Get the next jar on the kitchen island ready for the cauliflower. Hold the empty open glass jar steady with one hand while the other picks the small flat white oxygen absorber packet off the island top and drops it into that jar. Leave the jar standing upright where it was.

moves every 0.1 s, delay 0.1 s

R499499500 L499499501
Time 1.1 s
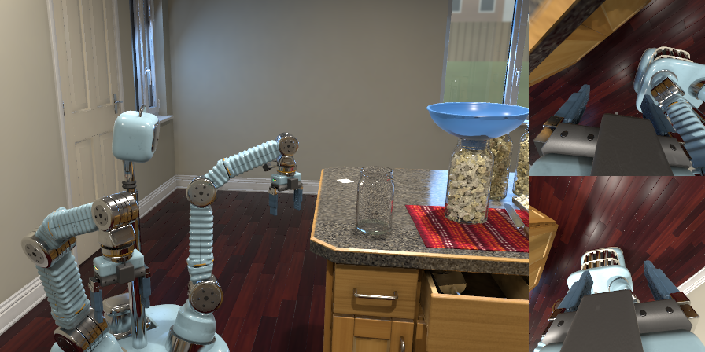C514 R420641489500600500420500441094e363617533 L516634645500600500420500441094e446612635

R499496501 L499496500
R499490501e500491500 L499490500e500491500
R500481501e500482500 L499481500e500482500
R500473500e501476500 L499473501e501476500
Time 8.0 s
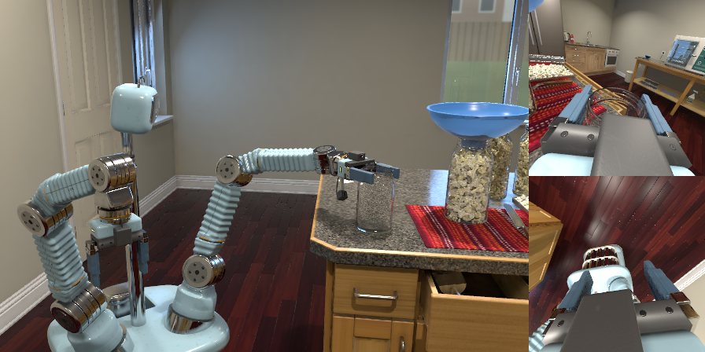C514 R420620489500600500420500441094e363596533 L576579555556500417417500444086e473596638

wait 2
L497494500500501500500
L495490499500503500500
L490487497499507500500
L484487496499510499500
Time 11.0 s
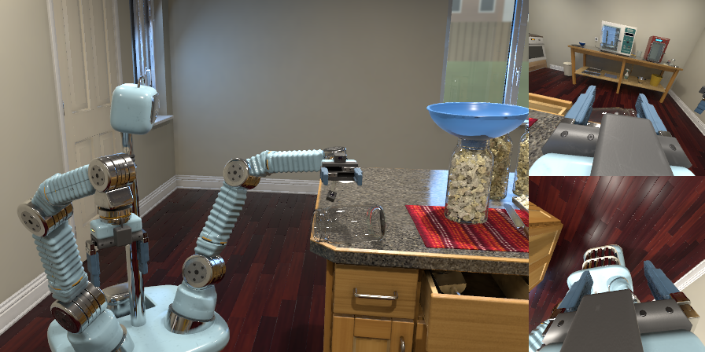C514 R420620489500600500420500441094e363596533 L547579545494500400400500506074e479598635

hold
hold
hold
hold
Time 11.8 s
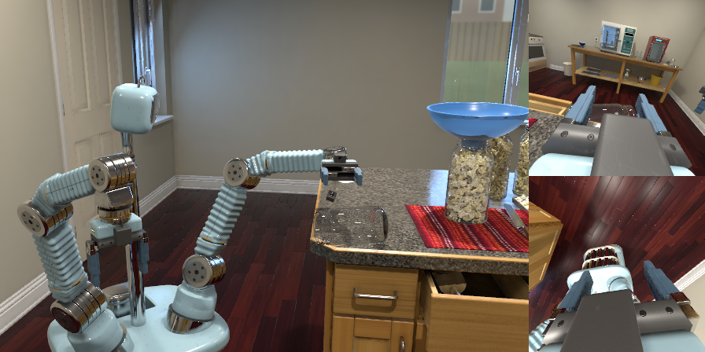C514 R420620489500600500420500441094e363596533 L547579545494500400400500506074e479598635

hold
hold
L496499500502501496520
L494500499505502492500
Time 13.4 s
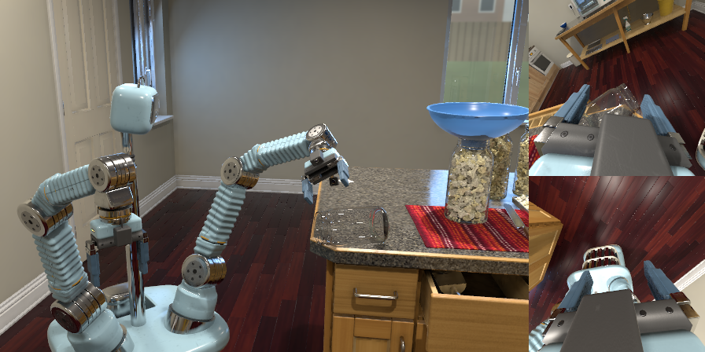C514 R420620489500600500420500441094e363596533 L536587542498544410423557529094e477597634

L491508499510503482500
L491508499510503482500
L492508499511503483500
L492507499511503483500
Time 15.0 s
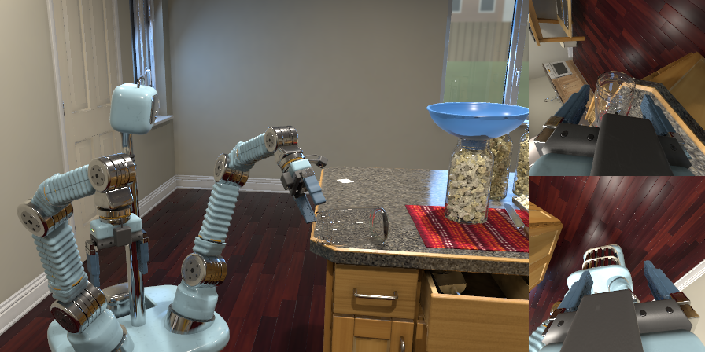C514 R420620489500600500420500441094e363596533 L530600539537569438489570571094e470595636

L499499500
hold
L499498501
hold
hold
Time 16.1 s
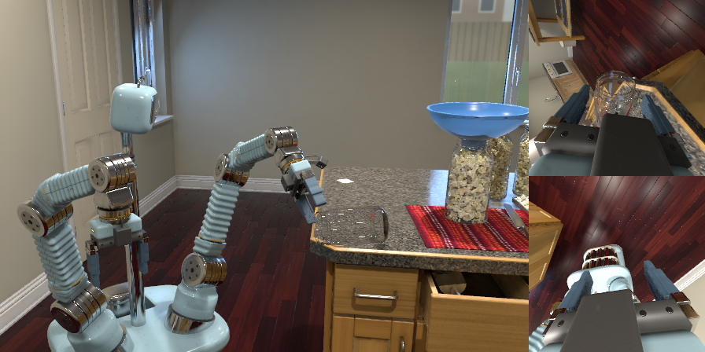C514 R420620489500600500420500441094e363596533 L531600539537569438489570571094e471595636

L505507489506495501500
L505507489507495501500
L504507489508496502500
L505508491510497502500
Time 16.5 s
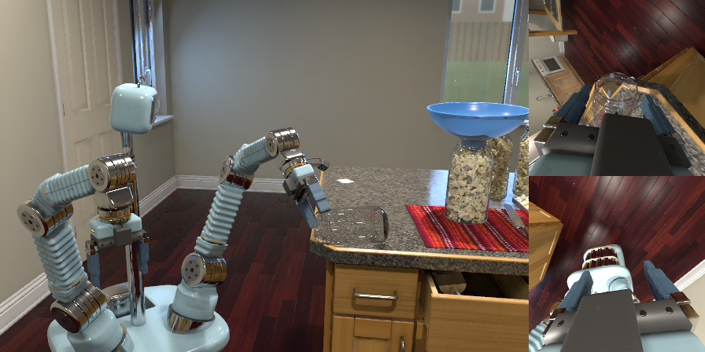C514 R420620489500600500420500441094e363596533 L532603535539574445485564575094e476596630

L505509493511498502500
L504508494511499502500
L503507496511500503500
L502506497511500503500
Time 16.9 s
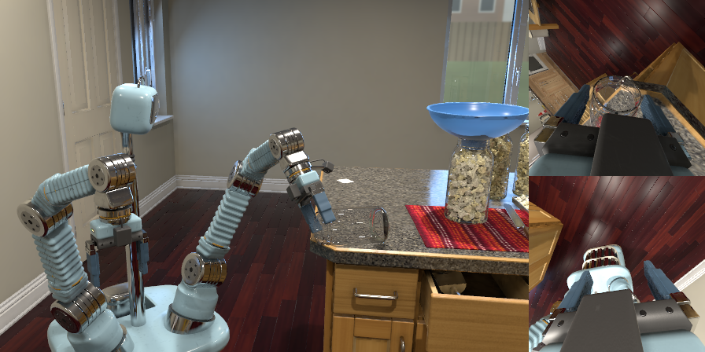C514 R420620489500600500420500441094e363596533 L535607532538583459480551584094e484599617

L502506498511500502500
L502507499511500502500
L502507499511500502500
L502507500511500503500
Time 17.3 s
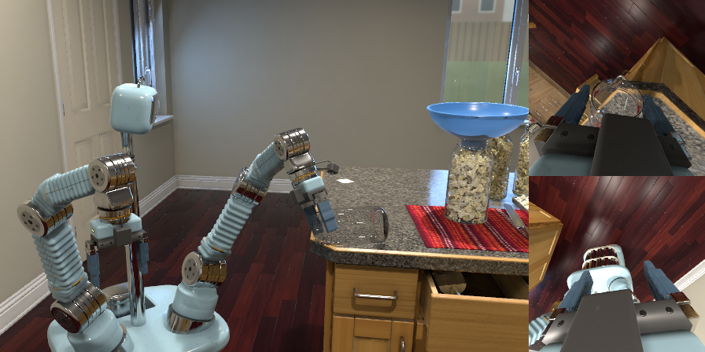C514 R420620489500600500420500441094e363596533 L536610531535589472479537591094e488603606

L502506500511500502500
L502506501510500502500
L501505501508500502500
L501505502507500501500
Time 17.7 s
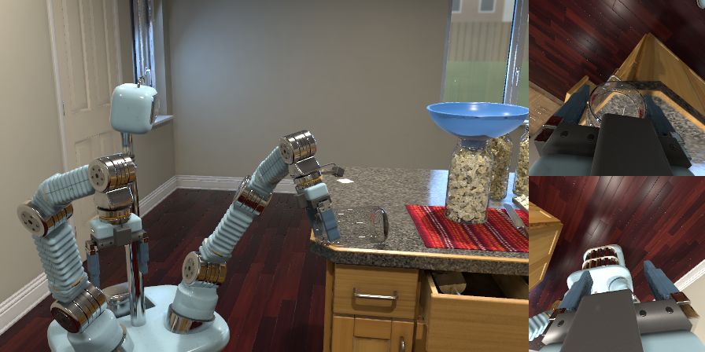C514 R420620489500600500420500441094e363596533 L537613531532594484478523595094e489607595

L500504502505500501500
L500503501504500501500
hold
hold
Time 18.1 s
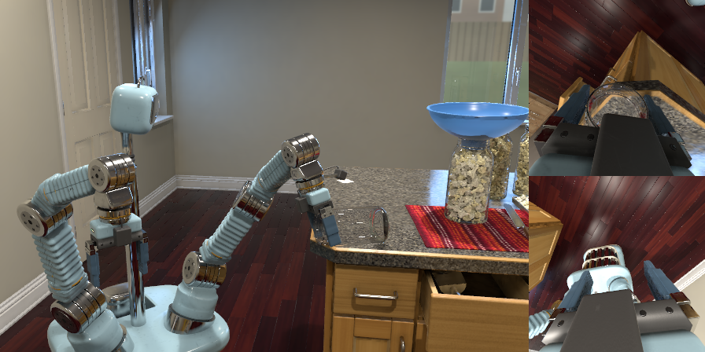C514 R420620489500600500420500441094e363596533 L537615531530595490478517596094e489608592

hold
hold
hold
L500498501500500499478
hold
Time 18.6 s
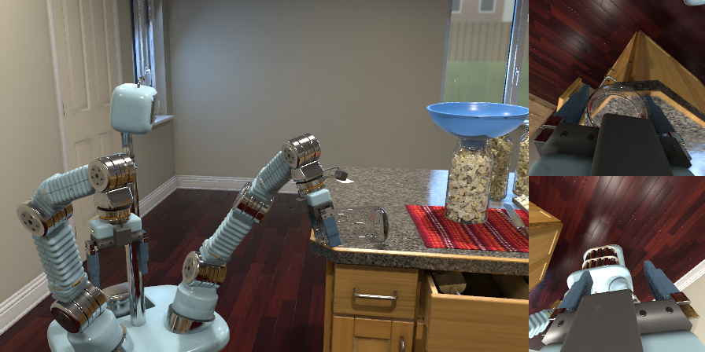C514 R420620489500600500420500441094e363596533 L537615531530595491478516596092e489608591

hold
hold
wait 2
L499497501498500501500
L499496501496499502500
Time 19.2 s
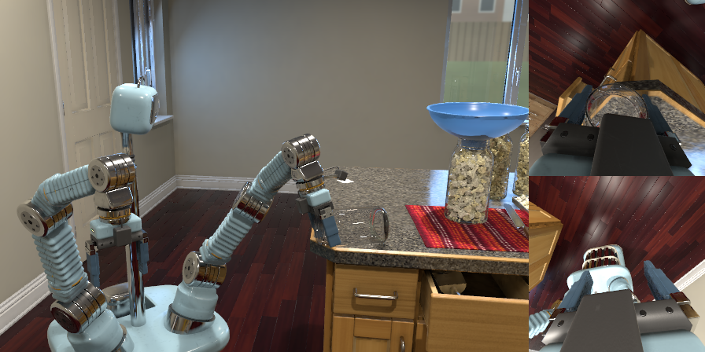C514 R420620489500600500420500441094e363596533 L537615531530595491478517596086e489608592

L499494501494499503500
L499493502493499503500
L499491502491499503500
L499489502490498504500
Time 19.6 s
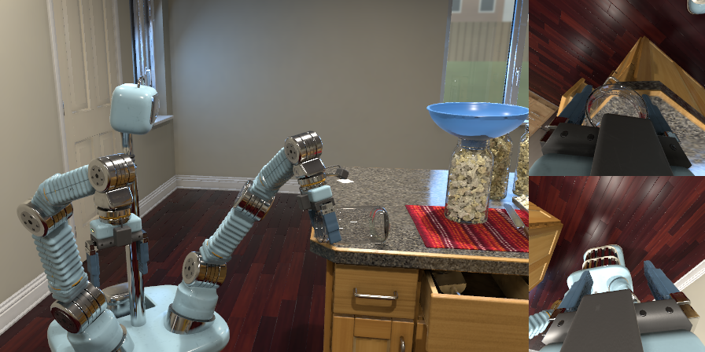C514 R420620489500600500420500441094e363596533 L537613531527595483476523594086e490608594

L498488502488498504500
L498488502487498505500
L497486503486498505500
L497485502487497505500
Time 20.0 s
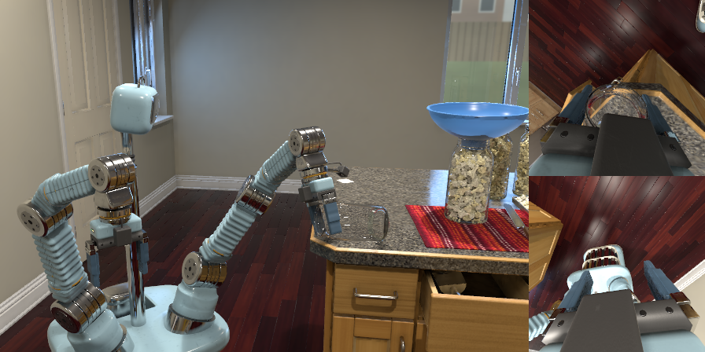C514 R420620489500600500420500441094e363596533 L537609531522592468472537589086e491606601

L496486502486496504500
L496486502486496504500
L495486504486496504500
L494486503486495505500
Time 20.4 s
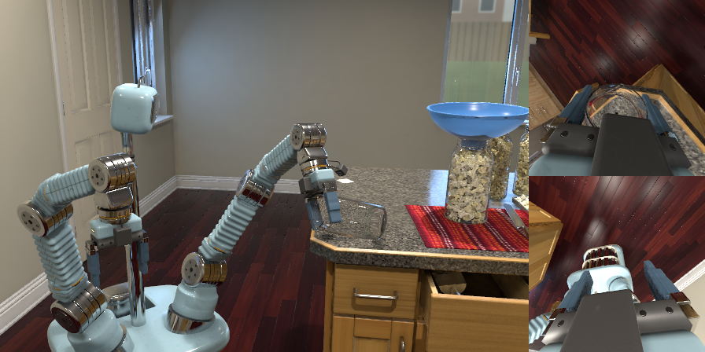C514 R420620489500600500420500441094e363596533 L536604532517585451464552578086e490602613

L494487504487495504500
L494486504487495504500
L494486504487495505500
L494486504487495505500
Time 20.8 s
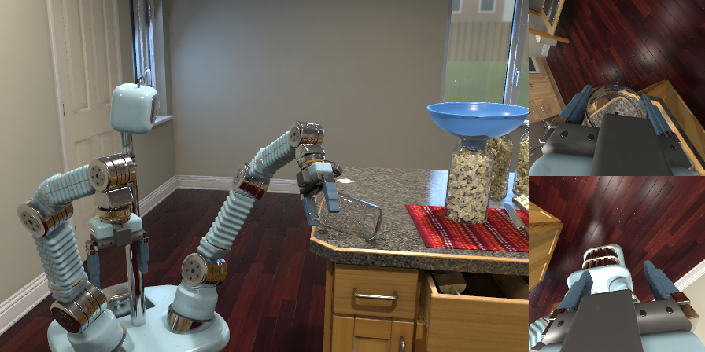C514 R420620489500600500420500441094e363596533 L534600533515577438457561566086e486600621

L495487504489495505500
L495487504490495505500
L496488503491495504500
L496490503492495503500
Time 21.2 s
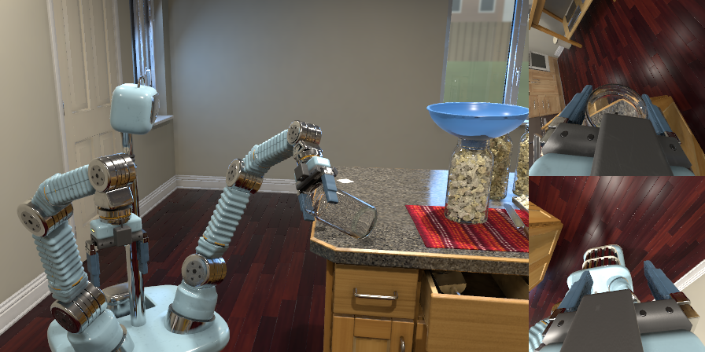C514 R420620489500600500420500441094e363596533 L532596534514567427447567552086e480598629

L496491502494496503500
L496493502495498502500
L498495502
hold
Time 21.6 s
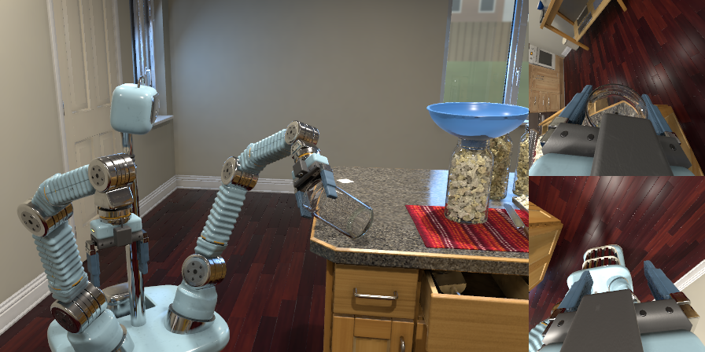C514 R420620489500600500420500441094e363596533 L531594534514562423442568545086e477597631

hold
L499497501
hold
L498496501499499499500
L498495502497498500500
L497492503495496502500
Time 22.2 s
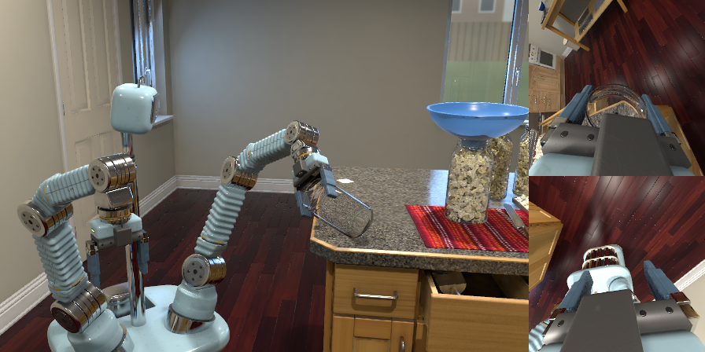C514 R420620489500600500420500441094e363596533 L531593534514561422442569543086e476596632

L495490503494496503500
L495489503493495504500
L495488504492494505500
L496487505491494507500
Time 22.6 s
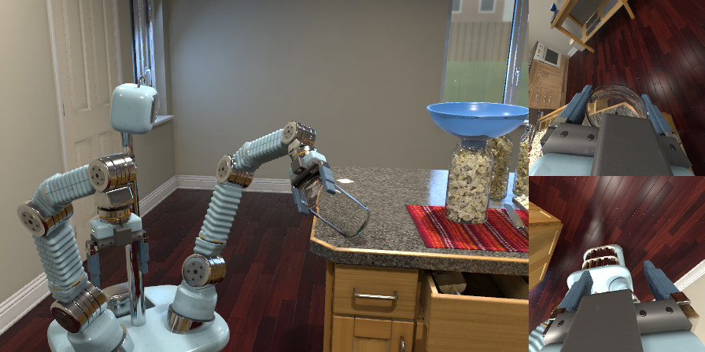C514 R420620489500600500420500441094e363596533 L530591535515556419436569535086e473595634

L496485505491494509500
L497486506492495510500
L497486506492495511500
L498488506493496511500
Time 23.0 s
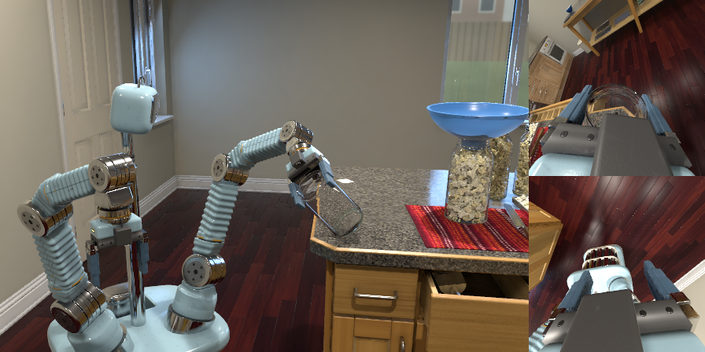C514 R420620489500600500420500441094e363596533 L529587536516548414425563521086e469595637

L500488506493496512500
L502489506494497513500
L506491507495497513500
L510493506495498513500
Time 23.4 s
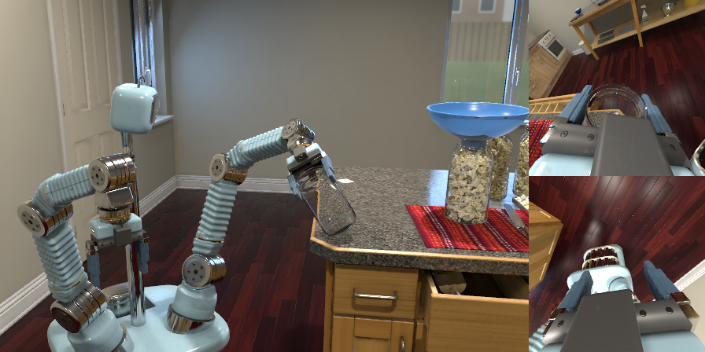C514 R420620489500600500420500441094e363596533 L529583538512542410414550512086e468595638

L514494506495499513500
L517495506496500514500
L519496507496500514500
L519497507496500514500
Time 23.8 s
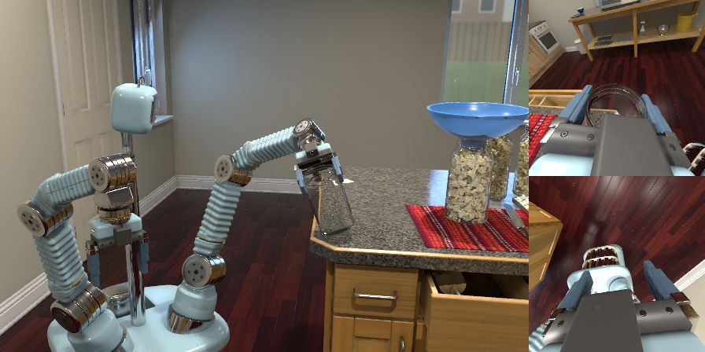C514 R420620489500600500420500441094e363596533 L535581541505538408405530507086e475596635

L517498506495500513500
L516498505496500512500
L514499505496500510500
L512500504497500509500
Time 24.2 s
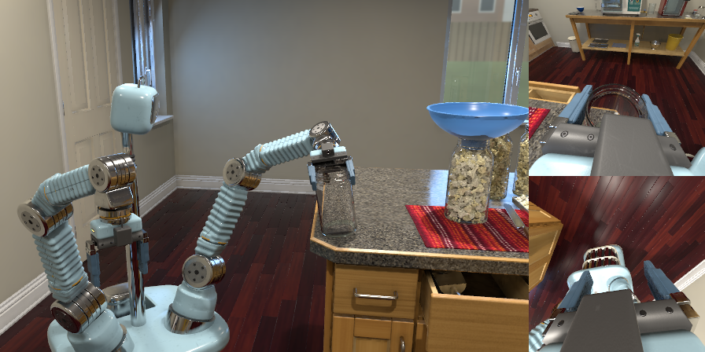C514 R420620489500600500420500441094e363596533 L542581543498533405401513506086e482599633

L509499504498500507500
L507499503499500506500
L505498502498500505500
L502499501
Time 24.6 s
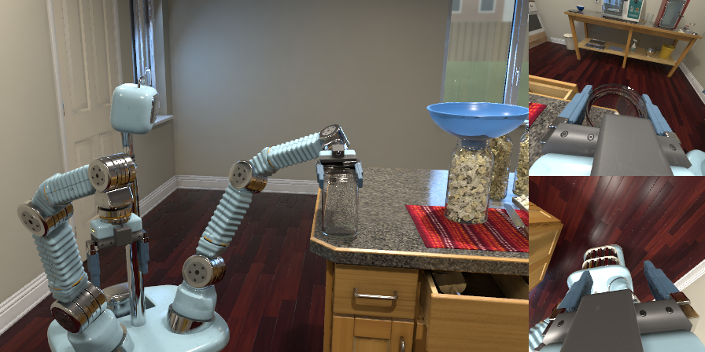C514 R420620489500600500420500441094e363596533 L546582544495530405400503506086e485600632

L500498501499500502500
hold
hold
hold
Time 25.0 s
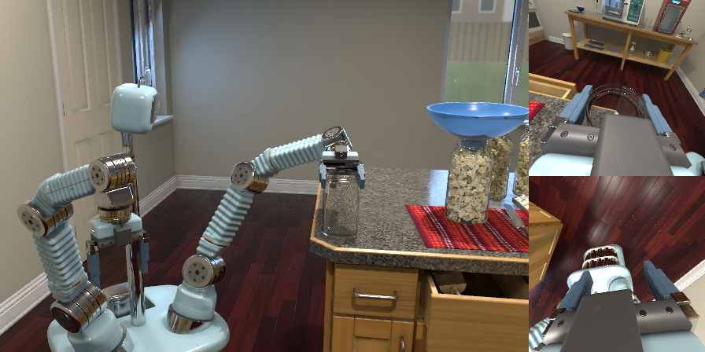C514 R420620489500600500420500441094e363596533 L547582544494528404400500506086e485600632

hold
L498497500
L497497500
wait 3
L499499501
L499500501
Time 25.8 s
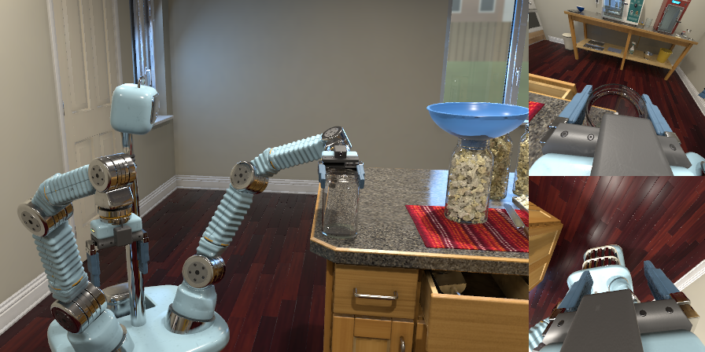C514 R420620489500600500420500441094e363596533 L547582544494528404400501506086e485600632

hold
L499500500
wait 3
L499498501500500500500
hold
hold
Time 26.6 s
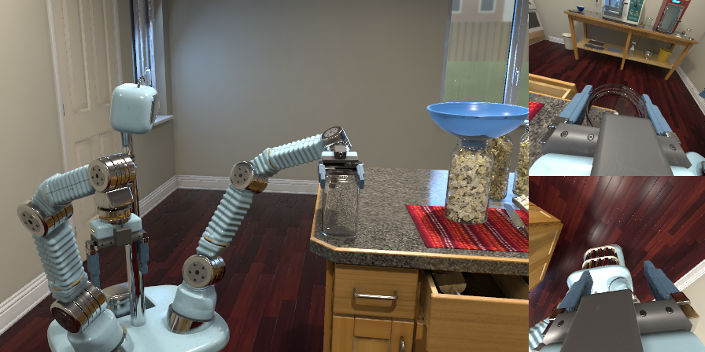C514 R420620489500600500420500441094e363596533 L547582544494528404400501506086e485600632

hold
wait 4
R504490504499499498500 L499498500500500500510
R510481507498497495500
R516474512496495493500
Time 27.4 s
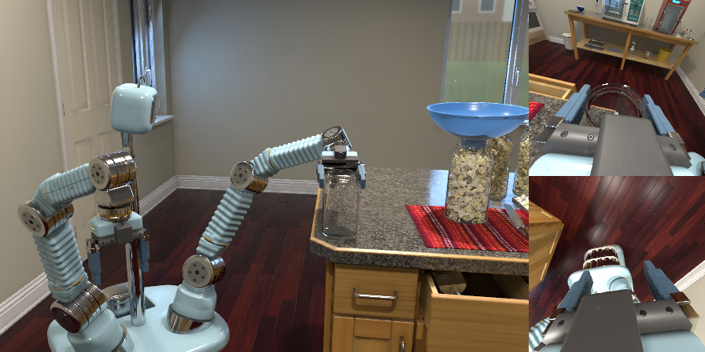C514 R422617490503600499421501439094e364596533 L547582544494528404400501506094e485600632

R520471514496495491500 L499498503
R524469516495494490500 L499497512
R527470517495494490500 L500495524
R529472519495494490500 L501492536500498501500
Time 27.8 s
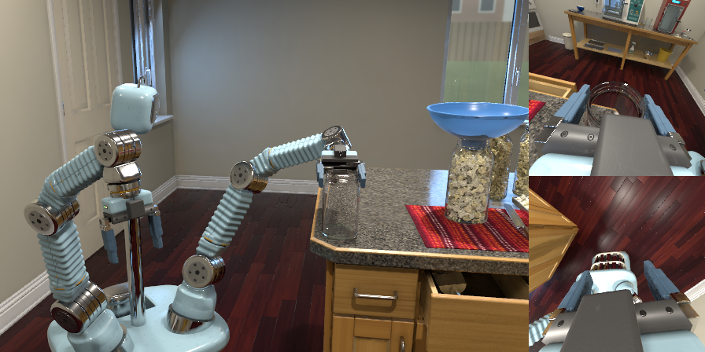C514 R431606496515599493426507433094e369596534 L547581548494528404400501506094e484600633

R530473519495494490500 L503492543501496501500
R531475520495493489500 L503493542502490502500
R533477520495493489500 L505496536503484504500
R534479521496494489500 L505498533503480505500
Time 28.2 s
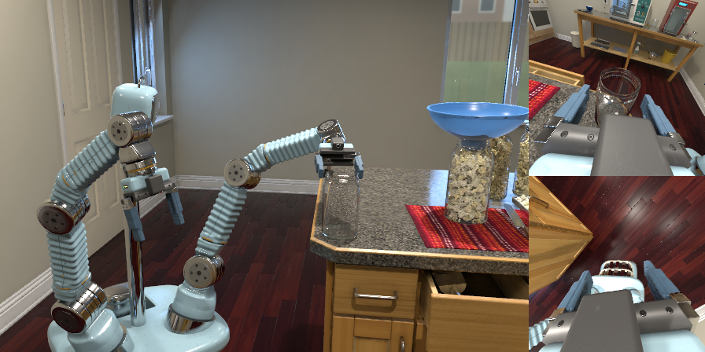C514 R442597503527596489432511427094e374596535 L548579562502530405400498497094e479598636

R535480521496494489500 L505500533503480505500
R535482522495494489500 L505501536504480505500
R535484521495494490500 L505502538504480505500
R536485522495493490500 L506503541504480505500
